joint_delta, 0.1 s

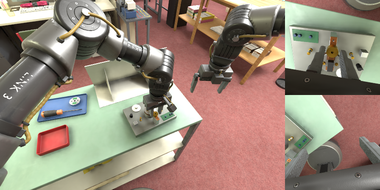R joints 113 29 -123 97 -67 18 -25, 555 -263 203, 0 0 -100, 0 -100 0, 110. L joints 104 -13 -126 84 -52 18 -148, 494 -46 105, 0 0 -100, -39 92 0, 31. Torso joints 717. Base. Camera 128 3 649, 65 2 -76, 3 -100 0

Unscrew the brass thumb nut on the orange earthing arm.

R500499500499500501500500 L498496486497515501448469 B500500500
